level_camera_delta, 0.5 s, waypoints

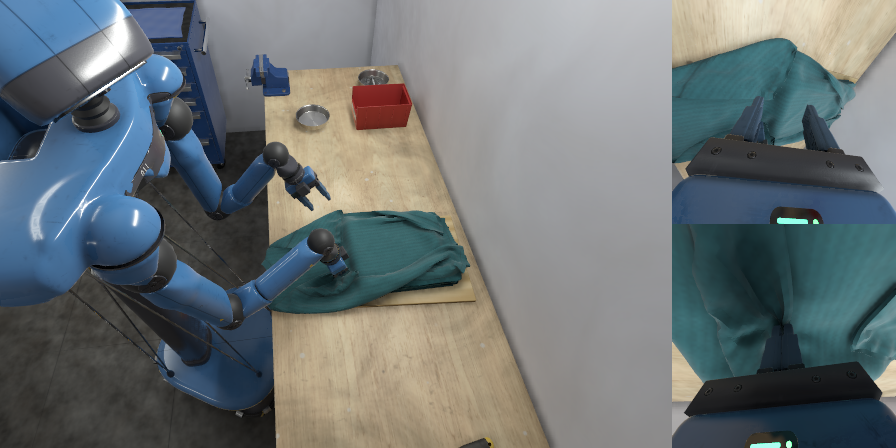R 45 1085 595, 28 95 13, -44 0 90, 4. L -30 953 777, 54 84 -6, 82 -51 25, 56. Base. Camera 1991, 2 81 58, 100 -3 0

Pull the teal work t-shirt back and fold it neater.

R497470492503497498501 L503502498498495502500 B500500500
